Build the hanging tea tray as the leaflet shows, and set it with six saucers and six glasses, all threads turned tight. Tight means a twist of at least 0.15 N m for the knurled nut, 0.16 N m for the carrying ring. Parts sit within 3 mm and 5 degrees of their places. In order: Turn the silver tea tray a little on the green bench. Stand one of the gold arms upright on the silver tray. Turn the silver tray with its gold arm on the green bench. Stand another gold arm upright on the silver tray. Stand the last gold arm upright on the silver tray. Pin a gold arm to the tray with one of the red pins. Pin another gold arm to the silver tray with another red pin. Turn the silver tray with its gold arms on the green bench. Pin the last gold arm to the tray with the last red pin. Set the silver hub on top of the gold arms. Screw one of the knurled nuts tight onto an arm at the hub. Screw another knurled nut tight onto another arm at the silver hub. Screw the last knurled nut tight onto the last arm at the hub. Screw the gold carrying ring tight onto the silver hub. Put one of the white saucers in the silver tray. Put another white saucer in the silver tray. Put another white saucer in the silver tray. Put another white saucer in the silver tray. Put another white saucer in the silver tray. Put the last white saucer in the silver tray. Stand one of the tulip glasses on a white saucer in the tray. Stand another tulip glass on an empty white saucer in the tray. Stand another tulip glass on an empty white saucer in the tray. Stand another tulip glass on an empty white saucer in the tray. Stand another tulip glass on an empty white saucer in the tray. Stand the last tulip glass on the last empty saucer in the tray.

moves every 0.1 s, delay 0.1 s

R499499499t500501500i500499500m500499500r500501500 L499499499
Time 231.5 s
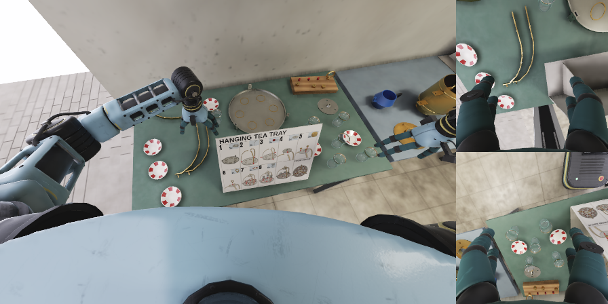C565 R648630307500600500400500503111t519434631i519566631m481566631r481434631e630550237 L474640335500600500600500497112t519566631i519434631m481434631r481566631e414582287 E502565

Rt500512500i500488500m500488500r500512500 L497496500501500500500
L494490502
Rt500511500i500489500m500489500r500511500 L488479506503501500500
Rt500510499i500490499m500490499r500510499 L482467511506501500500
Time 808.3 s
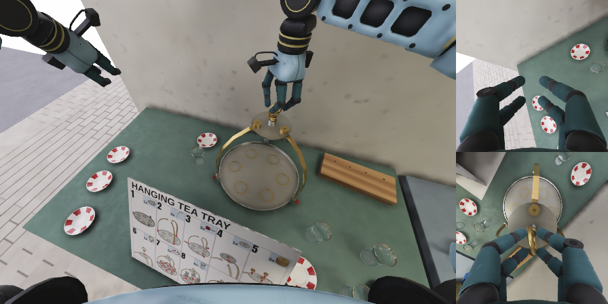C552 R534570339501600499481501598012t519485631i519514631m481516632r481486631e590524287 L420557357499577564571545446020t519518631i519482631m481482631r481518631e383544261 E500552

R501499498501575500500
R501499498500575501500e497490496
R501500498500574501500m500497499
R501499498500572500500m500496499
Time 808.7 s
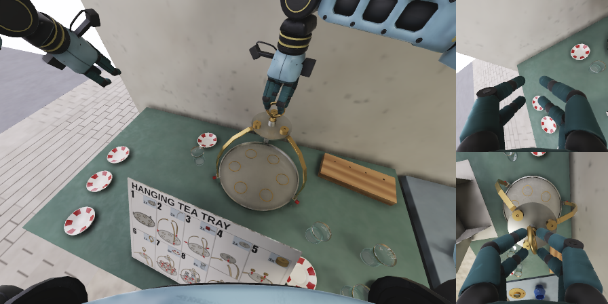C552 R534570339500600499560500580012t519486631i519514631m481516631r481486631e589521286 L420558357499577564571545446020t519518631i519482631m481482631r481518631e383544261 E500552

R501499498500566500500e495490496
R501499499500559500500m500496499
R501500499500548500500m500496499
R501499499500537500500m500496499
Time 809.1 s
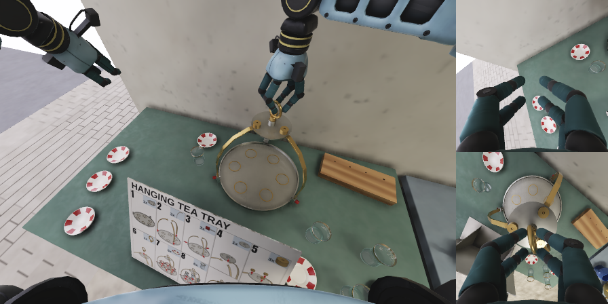C552 R534570339500600499598500519012t519486631i519514631m481515631r481486631e588518284 L420557357499577564571545446020t519518631i519482631m481482631r481518631e383544261 E500552

R501500499500525500500t500500501m500496499
Rm500496499
hold
Rt500501500
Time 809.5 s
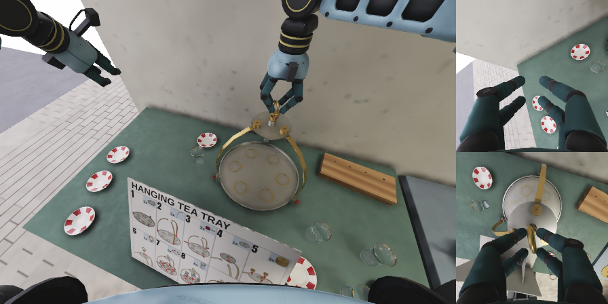C552 R534570339500600499600500492013t519485632i519514631m481514631r481486631e588517284 L420557357499577564571545446020t519518631i519482631m481482631r481518631e383544261 E500552

hold
hold
R500498499500496500500t500501499m500497499
R500496499500491500500
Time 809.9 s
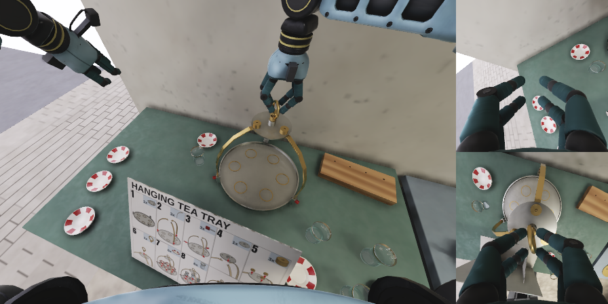C552 R534570339500600499600500491012t519485632i519514631m481514631r481486631e588517284 L420557357499577564571545446020t519518631i519482631m481482631r481518631e383544261 E500552

R500491498500489500500t500501499
R500486498501487500500m500498499
R501483498501479500500e497496499
R501483499500468500500t500499500m500501500e497498500
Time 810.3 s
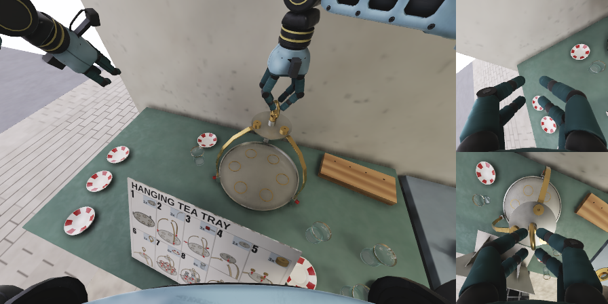C552 R534567339500600500600500504011t519486631i519514631m481512630r481486631e588516284 L420557357499577564571545446020t519518631i519482631m481482631r481518631e383544261 E500552

R501487499500453500500m500502501e498502503
R501493499500441500500e500507505
R501498499500433500500m500502501e501510506
R501500499500430500500
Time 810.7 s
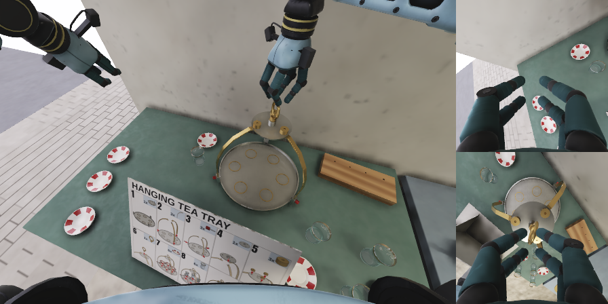C552 R534564339500600500584500554012t519485631i519514631m481513631r481486631e587517284 L420558357499577564571545446020t519518631i519482631m481482631r481518631e383544261 E500552

R501500499500428500500
R501500499500427500500e501510505
R501499499500426500500
R501499498500425500500
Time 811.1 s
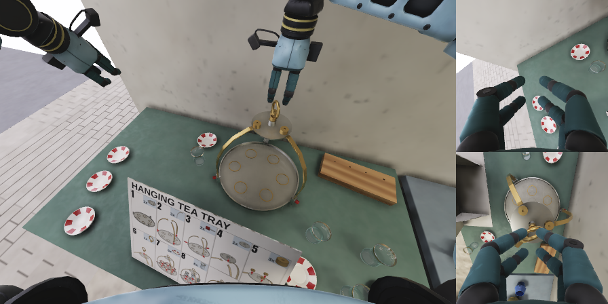C552 R534564339500600500520500598012t519485631i519514631m481514631r481486631e588520286 L420557357499577564571545446020t519518631i519482631m481482631r481518631e383544261 E500552

R501499498500425500500e500509505
R501500499500425500500
R501500499500426500500
R501500499500426500500e500508504
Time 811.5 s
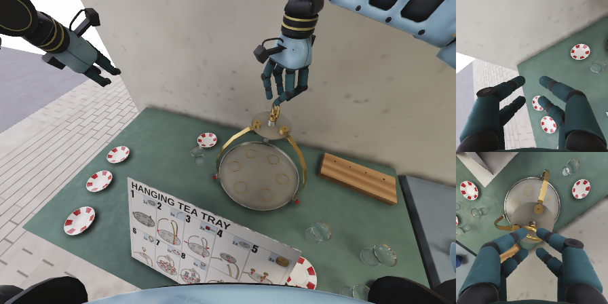C552 R534564339500600500440500580012t519485631i519514631m481514631r481486631e589523287 L420557357499577564571545446020t519518631i519482631m481482631r481518631e383544261 E500552

R501500499500430500500
R501500498500436500500
R501503498500452500500
R501507499500468500500
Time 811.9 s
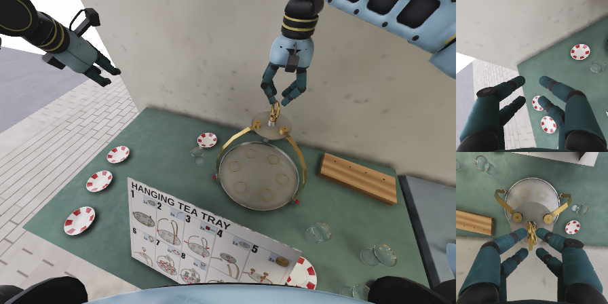C552 R534564339500600500401500516012t519485631i519514631m481514631r481486631e589526288 L420557357499577564571545446020t519518631i519482631m481482631r481518631e383544261 E500552

R501512499
R500515499500493500500e502504501
R500515499
R501513499
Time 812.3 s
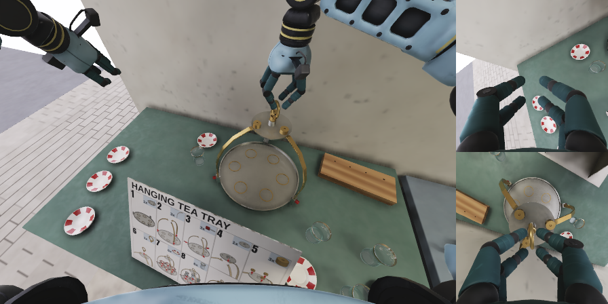C552 R534567339500600500400500496012t519485631i519514631m481514631r481486631e590528289 L420557357499577564571545446020t519518631i519482631m481482631r481518631e383544261 E500552

R501508498
hold
R501501499
R501500499
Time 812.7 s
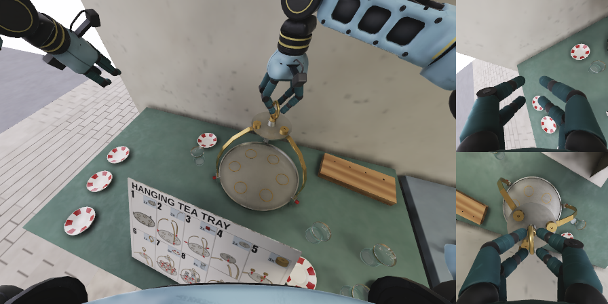C552 R534571339500600500400500495012t519485631i519514631m481514631r481486631e591529289 L420558357499577564571545446020t519518631i519482631m481482631r481518631e383544261 E500552

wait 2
Rt500504501i500494500m500495500r500504501
hold
Rt500505500i500494500m500495500r500504500
Rt500500499i500494500m500499500r500505500
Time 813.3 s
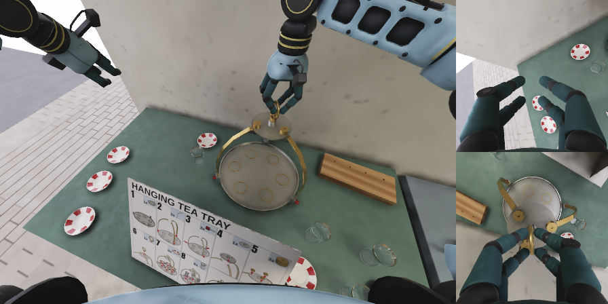C552 R534571339500600500400500495007t519487632i519511631m481512631r481488631e591529289 L420558357499577564571545446020t519518631i519482631m481482631r481518631e383544261 E500552

Rt500500499i500499499r500506499
Rt500507497i500491496m500490496r500508497
Rt500518492i500477486m500475487r500522487
Rt500526486i500465475m500464475r500534476
Rt500527485i500463472m500462472r500536473
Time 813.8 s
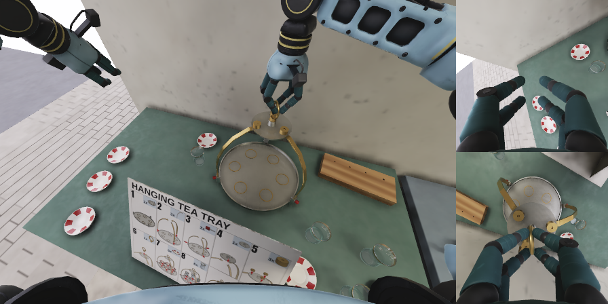C552 R534571339500600500400500495002t519489631i519508631m481510631r481491631e591529289 L420558357499577564571545446020t519518631i519482631m481482631r481518631e383544261 E500552

Rt500525485
hold
hold
R500500499501520500500t499524486
R500500499501540500500
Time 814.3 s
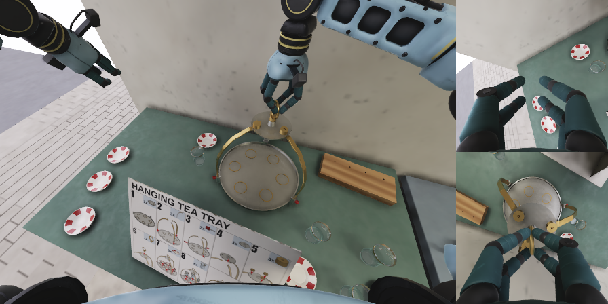C552 R534571339500600500400500495000t519491630i519507631m481509631r481492631e591529289 L420558357499577564571545446020t519518631i519482631m481482631r481518631e383544261 E500552

R500500499500556500500e498494498
R501500499500562500500
R501500499500564500500
R501500499500564500500
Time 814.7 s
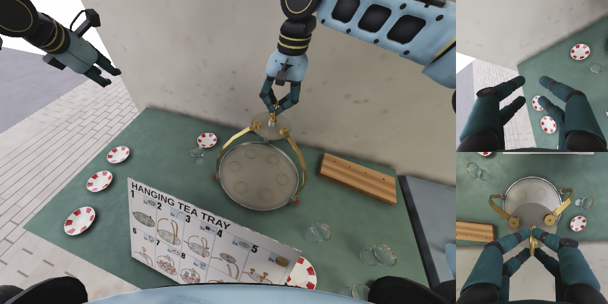C552 R534571339500600500411500545000t519491630i519507631m481509631r481492631e590527289 L420558357499577564571545446020t519518631i519482631m481482631r481518631e383544261 E500552

R501500499501564500500e498493498
R501500499501564500500
R501500498500564500500
R501500498500561500500e497491497
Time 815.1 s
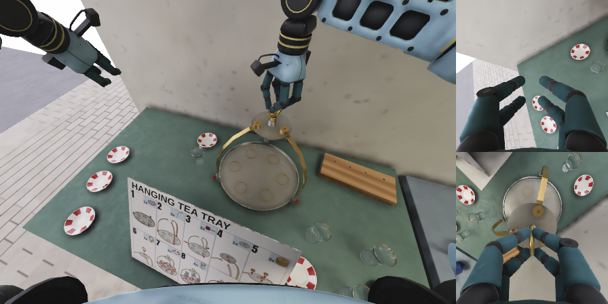C552 R534571339500600500454500589000t519491630i519507631m481509631r481492631e590525288 L420557357499577564571545446020t519518631i519482631m481482631r481518631e383544261 E500552

R502500498500544500500
R501500498500525499500
hold
hold
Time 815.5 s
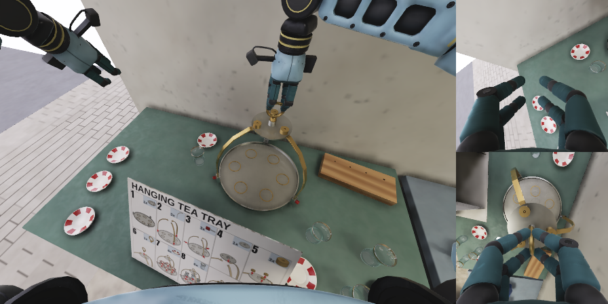C552 R534571339500600500516500599000t519491630i519507631m481509631r481492631e590523286 L420557357499577564571545446020t519518631i519482631m481482631r481518631e383544261 E500552

hold
R501500498500500500500
hold
R502500498500502500500
R501500498500506500500
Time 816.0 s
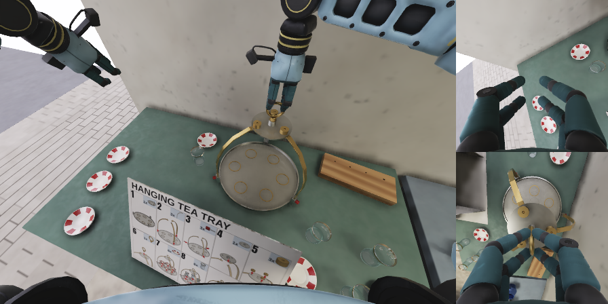C552 R534571339500600500519500598000t519491630i519507631m481509631r481492631e590523286 L420557357499577564571545446020t519518631i519482631m481482631r481518631e383544261 E500552

R501500498500510500500t499523487m500462471r500536472
R501500497500512500500
R501500497500513499500
R501500497500513499500
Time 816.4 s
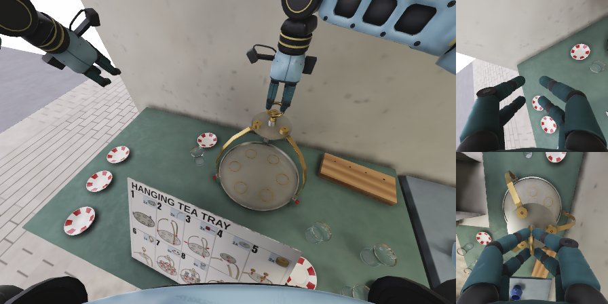C552 R534571339499600500526500597000t519491630i519507631m481509631r481492631e590523286 L420557357499577564571545446020t519518631i519482631m481482631r481518631e383544261 E500552

R501500497499513499500
R501500497499513500500
R501500497500514500500
R501500497500514500500
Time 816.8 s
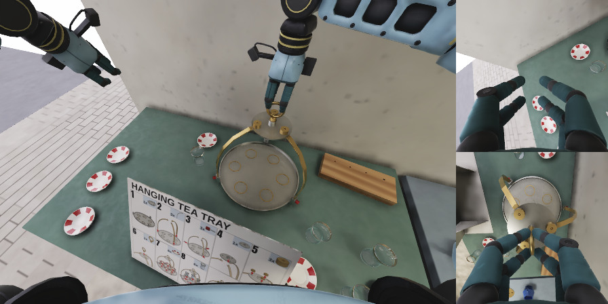C552 R534571339500600500542500591000t519491630i519507631m481509631r481492631e590522286 L420557357499577564571545446020t519518631i519482631m481482631r481518631e383544261 E500552

R501500497500514500500
R501500497499513500500
R501500497499513500500
R501500497500513499500
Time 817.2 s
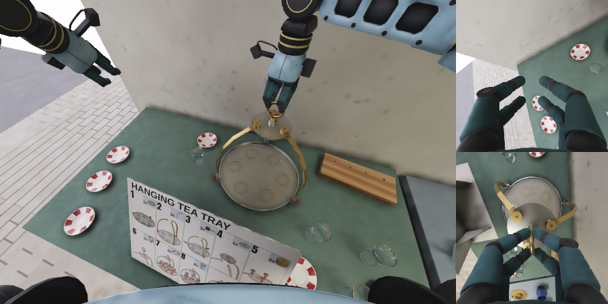C552 R534571339499600500555500583000t519491630i519507631m481509631r481492631e590522286 L420557357499577564571545446020t519518631i519482631m481482631r481518631e383544261 E500552

R501500497500513499500e496496500
R501500497500513499500
R501500497500514500500
R501500497500514500500
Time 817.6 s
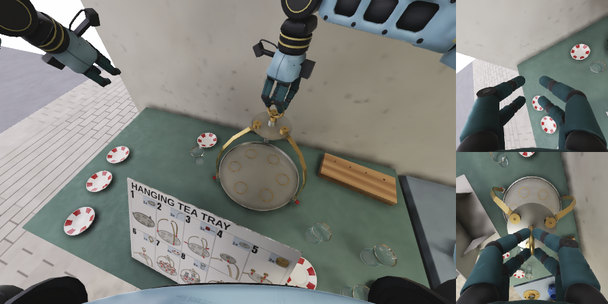C552 R534571339500600500567500574000t519491630i519507631m481509631r481492631e590521285 L420557357499577564571545446020t519518631i519482631m481482631r481518631e383544261 E500552

R501500497499514500500t499522488i500463471
R501500497499513500500
R501500497499513500500
R501500497500513500500
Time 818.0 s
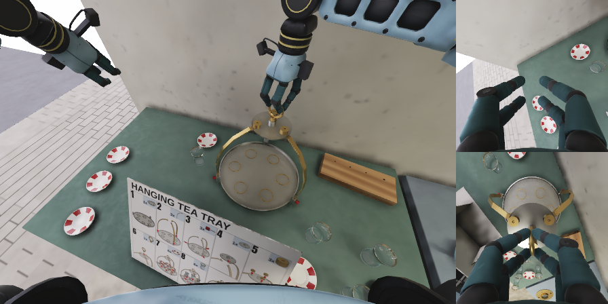C552 R534571339500600500578500563000t519491630i519507631m481509631r481492631e589521285 L420557357499577564571545446020t519518631i519482631m481482631r481518631e383544261 E500552

R501500497500514500500
R501500497500514500500
R501500497499512500500
R501500497499509500500
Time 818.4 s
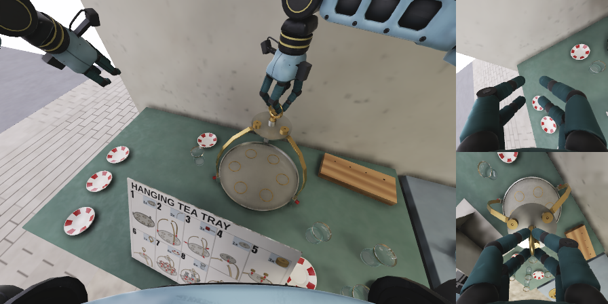C552 R534571339500600500585500552000t519491630i519507631m481509631r481492630e589520285 L420557357499577564571545446020t519518631i519482631m481482631r481518631e383544261 E500552

R501499498500498500500
hold
hold
hold
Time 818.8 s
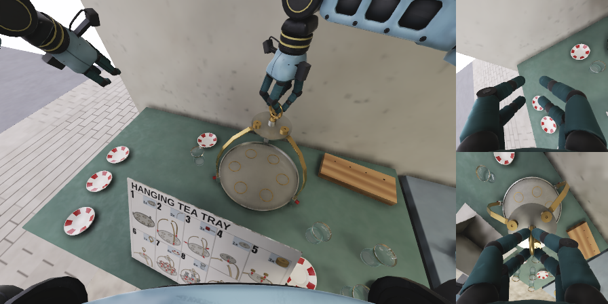C552 R534571339499600500588500548000t519491630i519507631m481509631r481492631e590520285 L420557357499577564571545446020t519518631i519482631m481482631r481518631e383544261 E500552

hold
R501499498500505500500
R501499499500510500500
R501499499500510500500
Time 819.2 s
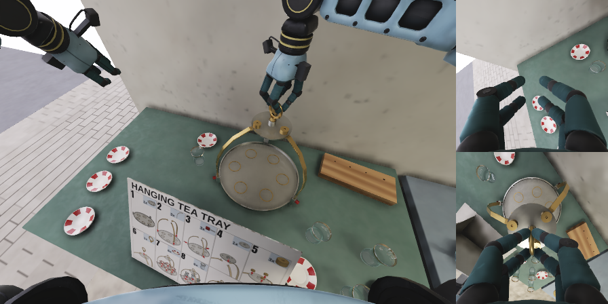C552 R534571340499600501589500546000t519491630i519507631m481509631r481492631e590520285 L420557357499577564571545446020t519518631i519482631m481482631r481518631e383544261 E500552

Ri501465473
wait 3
Rt500512495i500481489m500478488r500520489
Rt501500500i500501500m500501500r500501500
Rt500498500i500502500m500502500r500498500
Rt500496500i500504500m500504500r500496500
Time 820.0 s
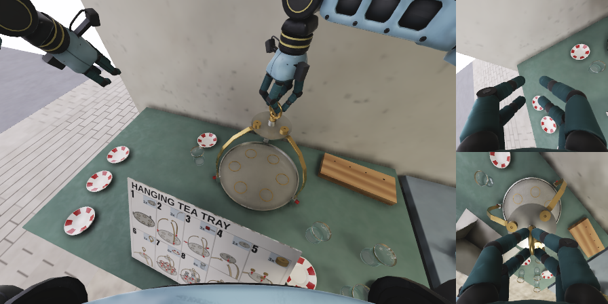C552 R534570340499600501592500540001t519489631i519507631m481510631r481491631e590520285 L420557357499577564571545446020t519518631i519482631m481482631r481518631e383544261 E500552

R501500499t499493500i500509500m500507500r500492500
Rt500492500i500511500m500507499r500492500
Rt500496500i500508500m500505499r500494500
Ri500504500m500502500
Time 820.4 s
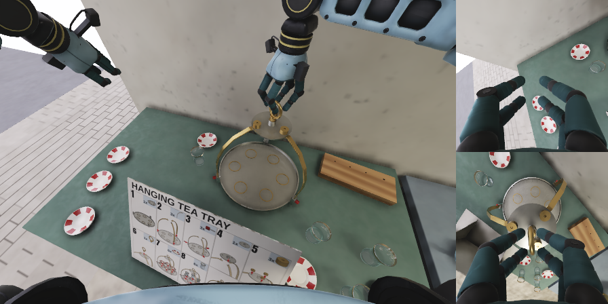C552 R534571340500600501592500539018t519481631i519516631m481518631r481484631e589520285 L420557357499577564571545446020t519518631i519482631m481482631r481518631e383544261 E500552

Rt500501500
hold
Rm500499500
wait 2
R501497498 L500499499t500512500i500488500m500488500r500513500
R501493498 Lt500524500i500476500m500476500r500525500
R501486498 L499499499t500534500i500466500m500466500r500535500
R502480499 L499499499t500532500i500465500m500465500r500535500
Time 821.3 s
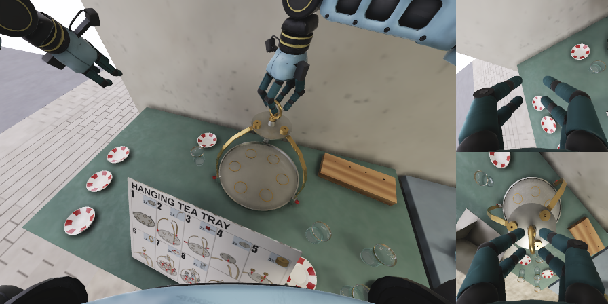C552 R534570340500600501592500539020t519482631i519518631m481518631r481482631e589520285 L420557357499577564571545446031t519524631i519477631m481477631r481523631e383544261 E500552

R504474500501500500500 Lt499522499i500475499
R508470503503501501500e497489495
R517467507506503502500
R527467512510506502500
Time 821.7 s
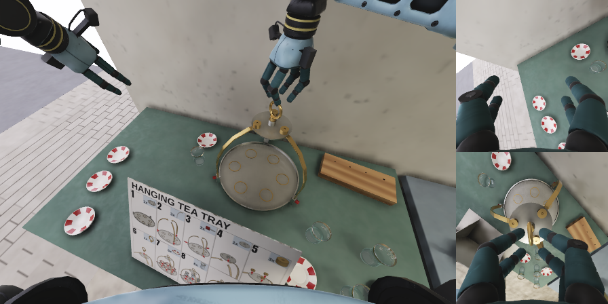C552 R535562340499600502592500539020t519482631i519518631m481518631r481482631e589518284 L419557357499577564571545446104t518561631i519440632m481440631r481560632e383544261 E500552

R541469518515509503500 Lt500501500
R552473523519511504500
R562481524523512504500
R567488523525513504500e544511469
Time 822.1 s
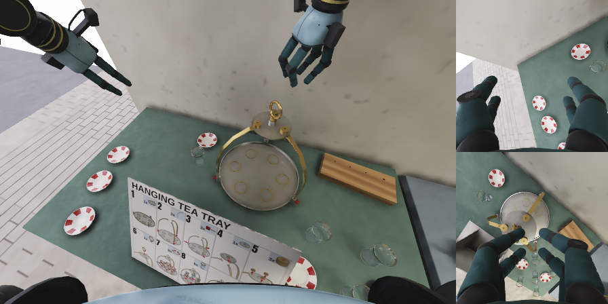C552 R544553345497599513594499533020t519482631i519518631m481518631r481482631e595516279 L419557357499577564571545446107t518562631i519438631m481439631r481561631e383544261 E500552

R570499520526514504500e547517465
R569507518526515505500
R563515514525514505500
R554520510522513504500
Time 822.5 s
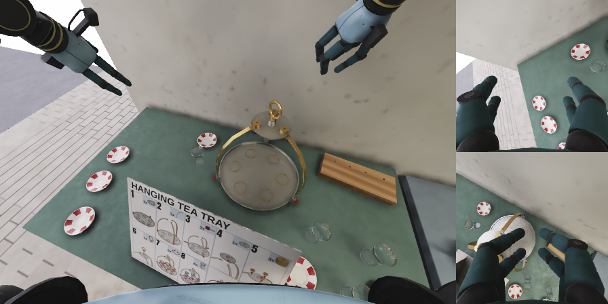C552 R568550355496590543599497516020t519482631i519518631m481518631r481482631e610521268 L419557357499577564571545446108t518562631i519438631m481438631r481561631e383544261 E500552

R540519506518510503500
R527516503513507502500
R514510501
hold
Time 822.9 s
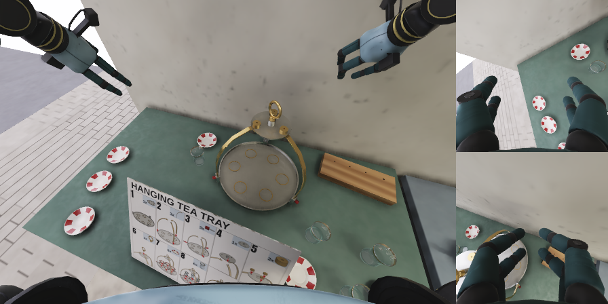C552 R582556358498579561600499504020t519482631i519518631m481518631r481482631e620530259 L419557357499577564571545446108t518562631i519438631m481438631r481561631e383544261 E500552

hold
hold
hold
hold
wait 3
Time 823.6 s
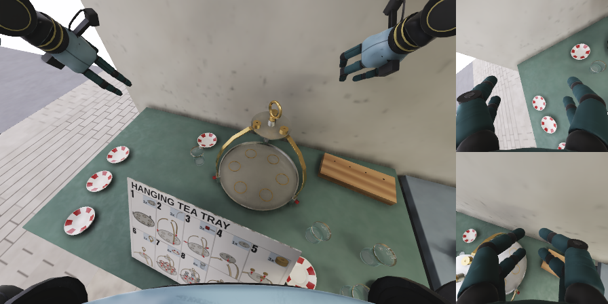C552 R584557359499577564600500501020t519482631i519518631m481518631r481482631e622532258 L419557357499577564571545446108t518562631i519438631m481438631r481561631e383544261 E500552

B501500496
B504502484
L500500499 B508504466
R500500500 B512505450
B514506439
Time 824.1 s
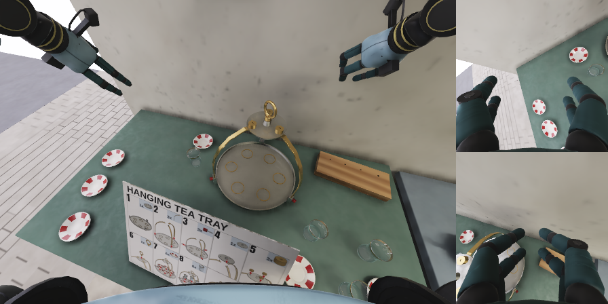C552 R584557359499577564600500501020t519482631i519518631m481518631r481482631e622532259 L419557358499577564571546446108t518562631i519438631m481438631r481561631e383544262 E500552

B516507434
B516507434
B514506441
B511504452
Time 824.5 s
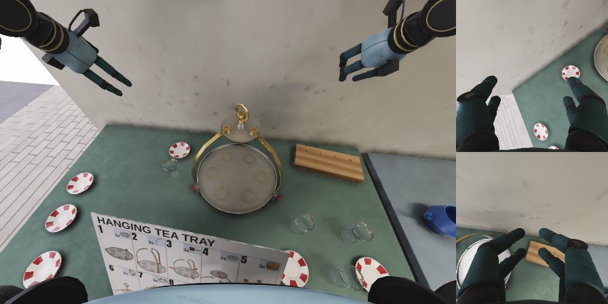C552 R584558359499577564600500501020t519482631i519518631m481518631r481482631e622532258 L419558357499577564571545446108t518562631i519438631m481438631r481561631e383544261 E500552

B508503467
B504502484
hold
hold
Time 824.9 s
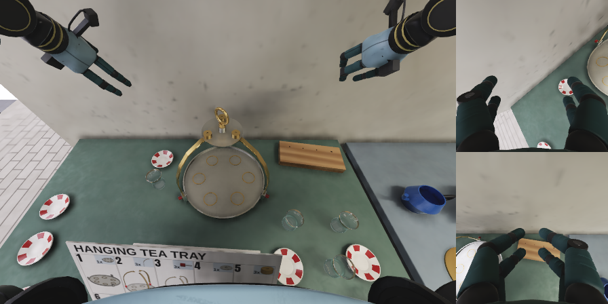C552 R584558358499577564600500502020t519482631i519518631m481518631r481482631e621532257 L419557357499577564571545446108t518562631i519438631m481438631r481561631e382544261 E500552

hold
hold
hold
L501507499499500499500
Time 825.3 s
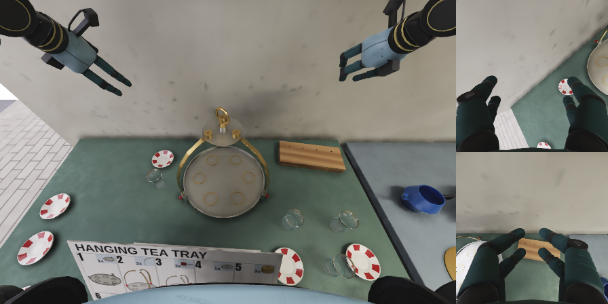C552 R584557359499577564600500501020t519482631i519518631m481518631r481482631e622532258 L419557357499577564571545446108t518562631i519438631m481438631r481561631e383544261 E500552

L502516498498500498500
L503531498496500496500
L505546498493500495500
L507562499491501493500
